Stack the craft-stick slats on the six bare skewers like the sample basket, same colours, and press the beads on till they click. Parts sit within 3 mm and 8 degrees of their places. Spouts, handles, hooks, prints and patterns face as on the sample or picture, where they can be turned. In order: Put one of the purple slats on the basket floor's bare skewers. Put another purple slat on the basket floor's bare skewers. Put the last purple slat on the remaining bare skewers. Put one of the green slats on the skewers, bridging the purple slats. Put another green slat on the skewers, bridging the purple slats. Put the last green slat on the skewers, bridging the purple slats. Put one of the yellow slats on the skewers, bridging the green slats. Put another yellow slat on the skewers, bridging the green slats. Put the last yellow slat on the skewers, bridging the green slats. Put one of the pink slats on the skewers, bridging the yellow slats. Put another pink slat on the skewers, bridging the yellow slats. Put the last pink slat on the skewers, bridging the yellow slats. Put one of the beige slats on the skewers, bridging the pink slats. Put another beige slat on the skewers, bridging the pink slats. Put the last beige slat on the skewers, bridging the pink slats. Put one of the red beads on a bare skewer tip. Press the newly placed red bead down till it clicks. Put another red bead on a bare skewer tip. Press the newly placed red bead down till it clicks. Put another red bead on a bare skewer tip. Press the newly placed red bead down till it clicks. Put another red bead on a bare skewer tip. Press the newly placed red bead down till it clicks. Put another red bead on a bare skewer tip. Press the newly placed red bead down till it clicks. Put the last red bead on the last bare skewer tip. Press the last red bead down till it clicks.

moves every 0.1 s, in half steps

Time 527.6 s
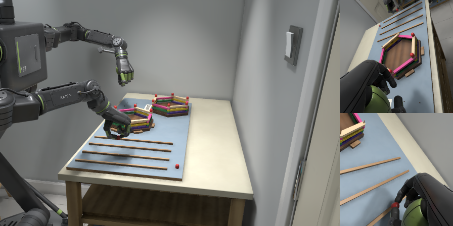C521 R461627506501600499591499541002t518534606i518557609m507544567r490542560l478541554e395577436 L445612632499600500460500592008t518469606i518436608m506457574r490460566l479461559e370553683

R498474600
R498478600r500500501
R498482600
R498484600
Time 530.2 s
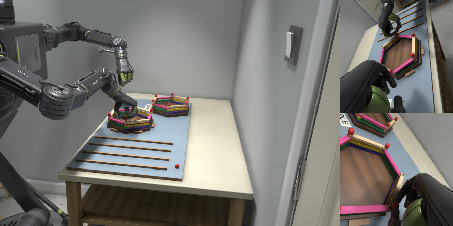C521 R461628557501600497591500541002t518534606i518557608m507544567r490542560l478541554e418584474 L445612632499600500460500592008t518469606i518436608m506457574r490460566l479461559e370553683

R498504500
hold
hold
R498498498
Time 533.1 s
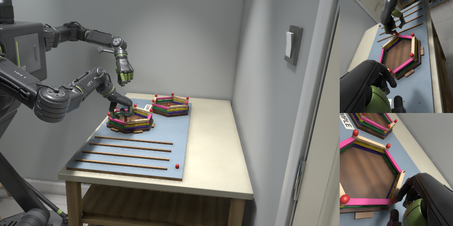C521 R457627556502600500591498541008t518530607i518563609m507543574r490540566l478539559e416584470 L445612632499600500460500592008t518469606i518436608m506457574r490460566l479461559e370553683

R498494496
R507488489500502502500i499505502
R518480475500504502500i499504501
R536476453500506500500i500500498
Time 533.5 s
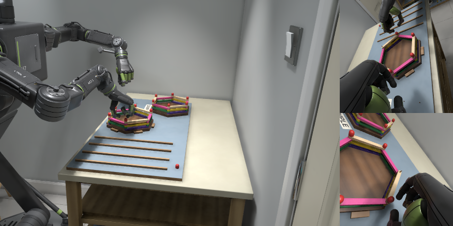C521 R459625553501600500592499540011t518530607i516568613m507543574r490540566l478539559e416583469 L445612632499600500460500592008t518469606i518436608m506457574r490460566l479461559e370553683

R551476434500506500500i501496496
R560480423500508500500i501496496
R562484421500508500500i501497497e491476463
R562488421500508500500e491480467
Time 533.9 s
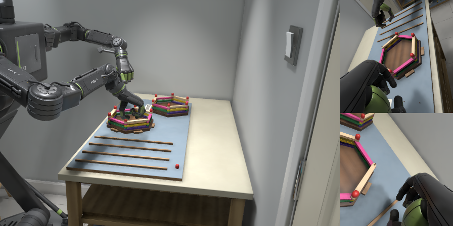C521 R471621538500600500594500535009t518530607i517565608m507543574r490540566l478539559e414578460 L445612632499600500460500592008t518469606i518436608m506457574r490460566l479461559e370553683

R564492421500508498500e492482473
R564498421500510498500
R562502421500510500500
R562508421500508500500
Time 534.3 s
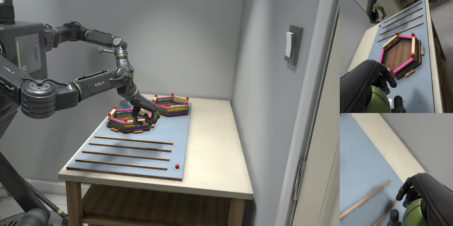C521 R483620524501600500596499529009t518530607i518564608m507543574r490540566l478539559e413576455 L445612632499600500460500592008t518469606i518436608m506457574r490460566l479461559e370553683

R562512421500508498500
R562518421500508498500
R562522421500508500500
R562528423500510500500
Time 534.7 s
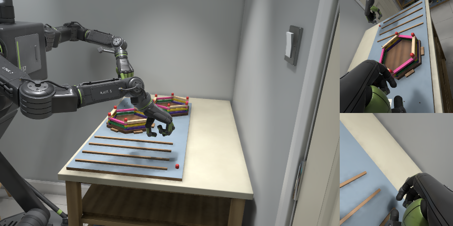C521 R497623507500600500597500524009t518530607i518564608m507543574r490540566l478539559e412576455 L445612632499600500460500592008t518469606i518436608m506457574r490460566l479461559e370553683

R562532423500510498500
R556536430500508498500
R547534440498506498500
R531532458498504498500
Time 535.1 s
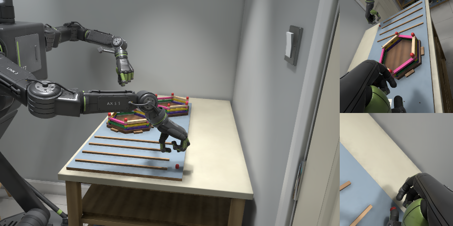C521 R512631490500600500599500517009t518530607i518564608m507543574r490540566l478539559e415577461 L445612632499600500460500592008t518469606i518436608m506457574r490460566l479461559e369553683

R518526473
R507518489
R500508496500502500500
R498502500
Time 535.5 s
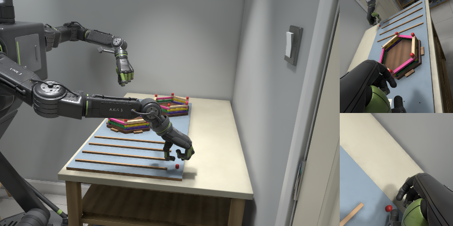C521 R514636486501600500599499516009t518530607i518564608m507543574r490540566l478539559e417578465 L445612632499600500460500592008t518469606i518436608m506457574r490460566l479461559e369553683

hold
hold
R498510500
R498520500500498498500
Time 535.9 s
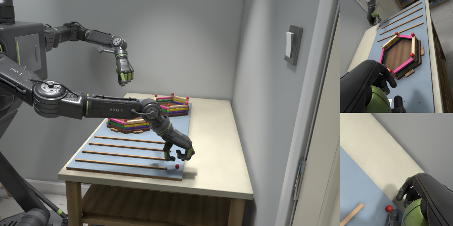C521 R515637486501600500599499515009t518530607i518564608m507543574r490540566l478539559e417579466 L445612632499600500460500592008t518469606i518436608m506457574r490460566l479461559e369553683

R496524500
R496520498
R498516500
R498510500
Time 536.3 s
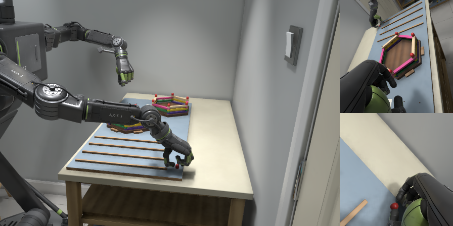C521 R514641486501600500599499516009t518530607i518564608m507543574r490540566l478539559e417581468 L445612632499600500460500592008t518469606i518436608m506457574r490460566l479461559e369553683

hold
hold
Rt500504499i500495500
hold
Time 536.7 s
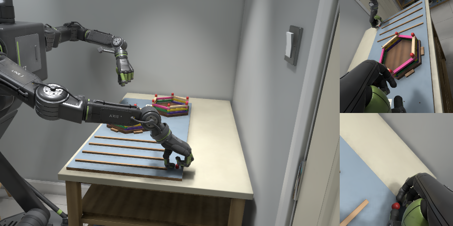C521 R515643486501600500599499516006t518531606i518562608m507543574r490540566l478539559e417581468 L445612632499600500460500592008t518469606i518436608m506457574r490460566l479461559e369553683

Rt500503500
Rt500502500i501495500
Rt500502500i501495500
Rt500499500i500499500
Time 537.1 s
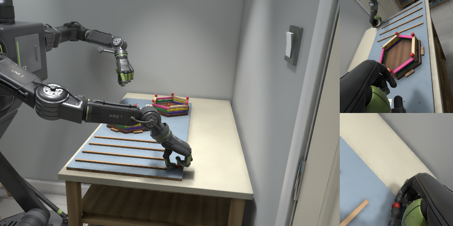C521 R515642486501600500599499516002t517533607i519558608m507543574r490540566l478539559e417581468 L445612632499600500460500592008t518469606i518436608m506457574r490460566l479461559e369553683

Rt500500499i500499499m500500499
Rt501503497i501497497m500500497r500500497l501500497
Rt501504498i501497498
Rt501505498i501496498m500500497r500500497
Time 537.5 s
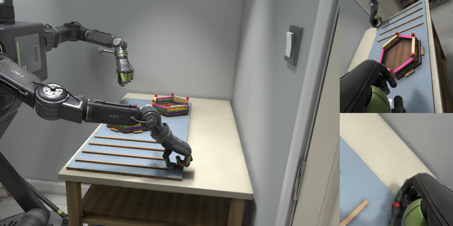C521 R515642486501600500599499516001t518534605i519557607m507543571r490540563l479539557e417581468 L445612632499600500460500592008t518469606i518436608m506457574r490460566l479461559e369553683

Rm500500497r500500497l501500497
Rt500504499m500500497r500500497
Ri500495498m500500497
Rt500503499i500496498m500500497r500500497l500500498
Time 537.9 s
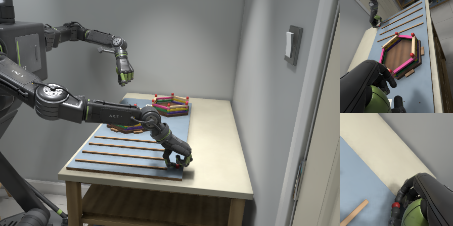C521 R515643486501600500599499516001t518534606i519557608m507543568r490540560l479539555e417581468 L445612632499600500460500592008t518469606i518436608m506457574r490460566l479461559e369553683

R498492500m500500497
R496482502t501502499i501497499r500501498l500501498
R493468509m500501498l500501499e499484484
R486458523m500501500r499502500l500501500
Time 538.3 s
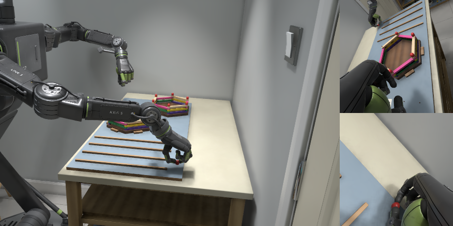C521 R514638488501600499599499516001t518534606i519557608m507544565r491540558l479540553e417580466 L445612632499600500460500592008t518469606i518436608m506457574r490460566l479461559e369553683

R476450550t500501500i500497499
R468446574m500500502r499501501l500500501
R465450585
R463456589t500502499r500500501l500500501
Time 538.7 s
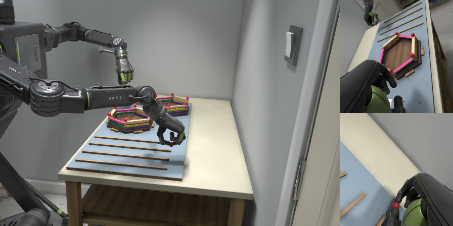C521 R508628504502600499599498516002t518534607i518557608m507544567r490542559l478540553e416576462 L445612632499600500460500592008t518469606i518436608m506457574r490460566l479461559e369553683

R463462591m500500501r500500501
R463468589e514486523
R463474589r500500501
R463478589
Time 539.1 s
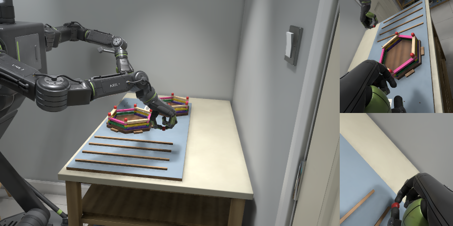C521 R500622524502600500599499516002t518534606i518557608m507544567r490541560l478541554e419574467 L445612632499600500460500592008t518469606i518436608m506457574r490460566l479461559e370553683

R461486589
R461490589
R461494589
R463496589e515498557
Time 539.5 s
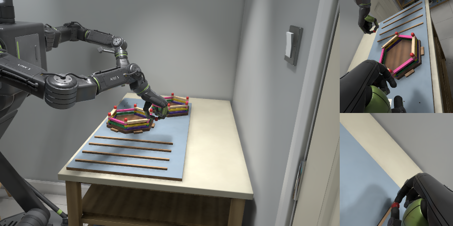C521 R492621543501600500599499516002t518534606i518557608m507544567r490541560l478541554e421575476 L445612632499600500460500592008t518469606i518436608m506457574r490460566l479461559e370553683

R463498589
R463498587
R466500580
R471502568
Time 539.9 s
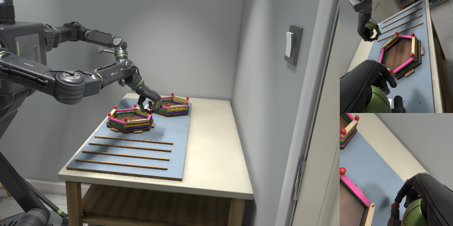C521 R486621562501600500599499516002t518534606i518557608m507544567r490541560l478541554e423576488 L445612632499600500460500592008t518469606i518436608m506457574r490460566l479461559e370553683

R478508546
R486514527e504492526
R493516511e505486514
R498512502e503490508
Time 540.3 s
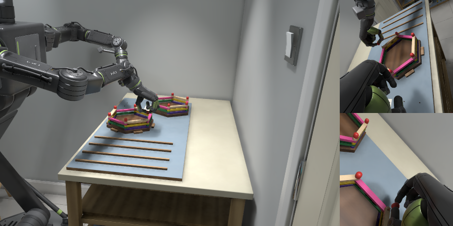C521 R483624567501600499599499516002t518534606i518557608m507544567r490541560l478541554e424575494 L445612632499600500460500592008t518469606i518436608m506457574r490460566l479461559e370553683

R498510498e500498502
R498504498
hold
hold
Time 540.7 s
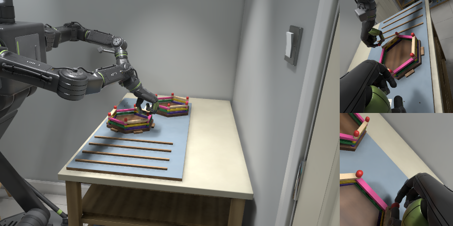C521 R484626567501600500599499516002t518534606i518557608m507544567r490541560l478541554e424574494 L445612632499600500460500592008t518469606i518436608m506457574r490460566l479461559e370553683

R496502498498502504500
R496506498497502508500
R498506498
R498504496
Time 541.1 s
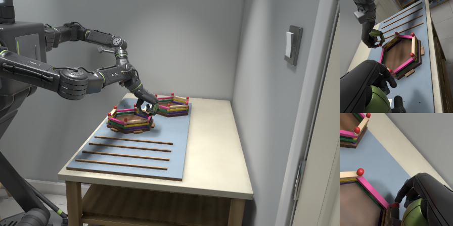C521 R483627567498600498599503515002t518534606i518557608m507544567r490541560l478541554e424575496 L445612632499600500460500592008t518469606i518436608m506457574r490460566l479461559e370553683

R498504496
R498504498
R498506498
R498508498
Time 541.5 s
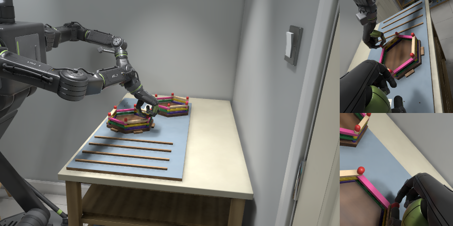C521 R483629567498600498599502515002t518534606i518557608m507544567r490541560l478541554e424575496 L445612632499600500460500592008t518469606i518436608m506457574r490460566l479461559e370553683

R498506498
hold
hold
R498496498t500501500i501498499
R498494498i500499500
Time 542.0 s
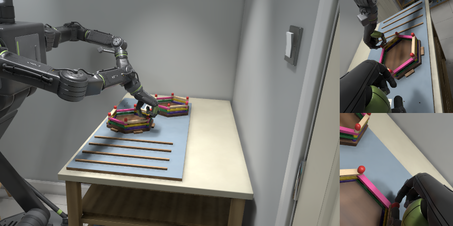C521 R483629567498600498599502515002t518534606i518557608m507544567r490541560l478541554e424576496 L445612632499600500460500592008t518469606i518436608m506457574r490460566l479461559e370553683

R496490498t500499500i500501500
R494486498t500497500i499503500
R490484497500500498500t500495500i499505500
R484484497
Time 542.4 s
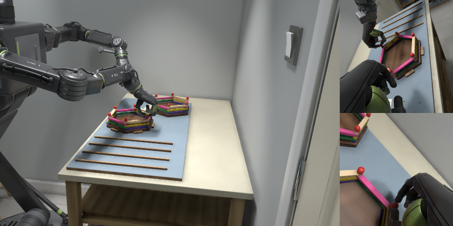C521 R483627567498600498599502515006t518531607i518560608m507544567r490541560l478541554e424575495 L445612632499600500460500592008t518469606i518436608m506457574r490460566l479461559e370553683

R480488496502500496500t500499500i500504500m500500503r500500502l500500502
R478494496m500500505r500499503
R482500497m500500505r500498503l500500503
R488504497500500498500m500500504r500499503
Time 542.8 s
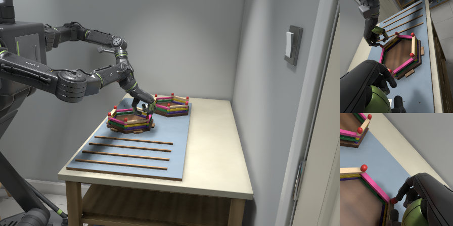C521 R479626567500600499599500515009t518530607i518564608m507544572r490540563l478541556e424576492 L445612632499600500460500592008t518469606i518436608m506457574r490460566l479461559e370553683

R494508498
R496510500r500500502l500500501
R498514498r500500502
R496518498
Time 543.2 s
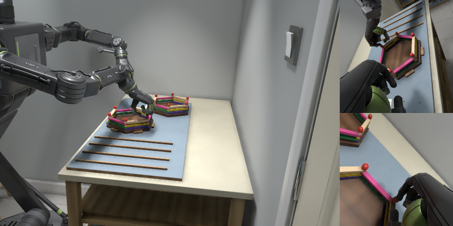C521 R479627567502600500599499515009t518530607i518563607m507544574r490540565l478540558e423577492 L445612632499600500460500592008t518469606i518436608m506457574r490460566l479461559e370553683

R496520498i499501502l501499502
R494524498
R494524498i499502504l501499501
Ri498503505
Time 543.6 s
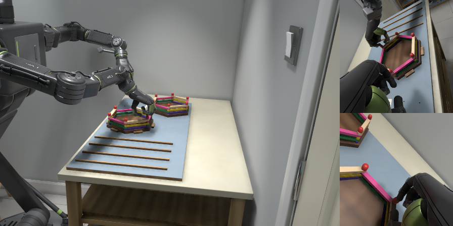C521 R479628567503600500599497515008t518530607i518562604m507544574r490540566l479540560e423577492 L445612632499600500460500592008t518469606i518436608m506457574r490460566l479461559e370553683

Ri498504506
hold
Ri498505507
R492528495i498506507
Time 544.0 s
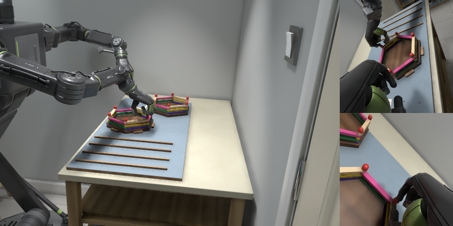C521 R479628567503600500599497515008t518530607i518562605m507544574r490540566l479539559e423577492 L445612632499600500460500592008t518469606i518436608m506457574r490460566l479461559e370553683

R494532496i498506507
Ri498507507
Ri497507508
Ri497508508
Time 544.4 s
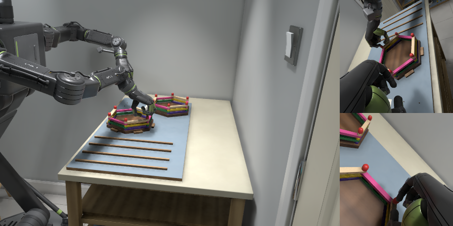C521 R479628567504600501599496515008t518530607i518561606m507544574r490540566l479539559e423578492 L444612632499600500460500592008t518469606i518436608m506457574r490460566l479461559e370553683

hold
R493530493t499494500i496516508
R493514493t498488501i495528506
R494496494i495530505e504488502
R500488494t498492500i495530503
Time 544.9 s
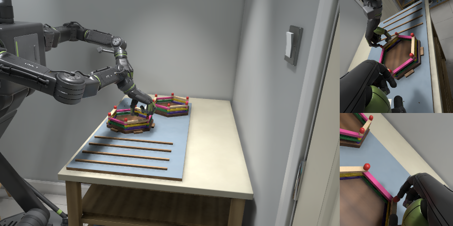C521 R478627567502600500599498516026t516520607i515578610m507544574r490540566l479539559e423577492 L444612632499600500460500592008t518469606i518436608m506457574r490460566l479461559e370553683

R502484496i498512499
R498464498t500498499i502491497
R494448498i502485498
R496438498i502488498
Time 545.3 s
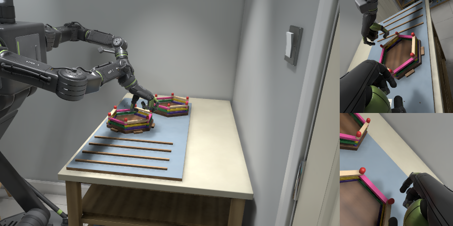C521 R479621567501600500599499515032t516517607i515583609m507544574r490540566l479539559e424573491 L445612632499600500460500592008t518469606i518436608m506457574r490460566l479461559e370553683

R498438498
R498446500
R498452498e506468500
R493456483e505472488
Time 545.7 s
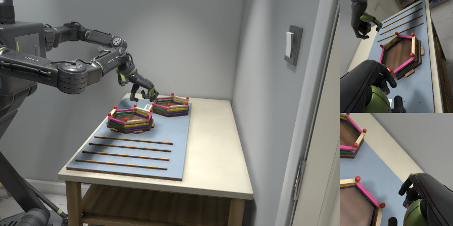C521 R478611567501600499599499515029t516516607i516578608m507544574r490540566l479539559e426567491 L445612632499600500460500592008t518469606i518436608m506457574r490460566l479461559e370553683

R489460465
R481468434
R473476408
R468484393
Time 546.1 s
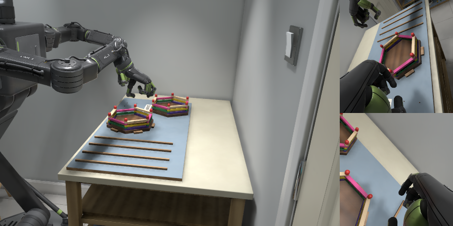C521 R475603554501600500599499515029t516516607i516578608m507544574r490540566l479539559e424565478 L445612632499600500460500592008t518469606i518436608m506457574r490460566l479461559e370553683

R466490393e470500403
R470498401e465496409
R475504416
R481510440
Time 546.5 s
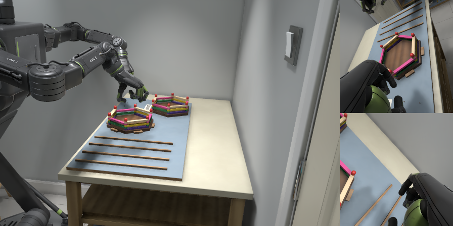C521 R469602533501600500599499515029t516516607i516578608m507544574r490540566l479539559e417565458 L445612632499600500460500592008t518469606i518436608m506457574r490460566l479461559e370553683

R487510463
R493508483
R496506494
hold
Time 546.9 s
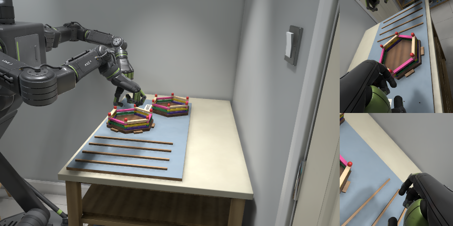C521 R467604529501600500599499515029t516516607i516578608m507544574r490540566l479539559e414566454 L445612632499600500460500592008t518469606i518436608m506457574r490460566l479461559e370553683

hold
hold
hold
hold
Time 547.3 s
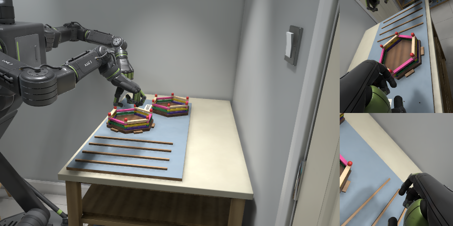C521 R467604529501600499599499515029t516516607i516578608m507544574r490540566l479539559e414566454 L445612632499600500460500592008t518469606i518436608m506457574r490460566l479461559e370553683

hold
hold
hold
hold
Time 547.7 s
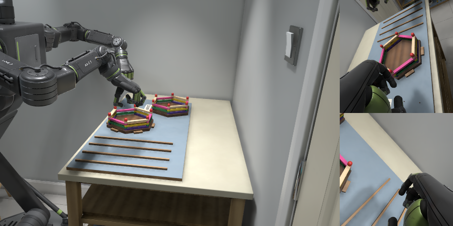C521 R467604529501600499599499515029t516516607i516578608m507544574r490540566l479539559e414566454 L445612632499600500460500592008t518469606i518436608m506457574r490460566l479461559e370553683

done
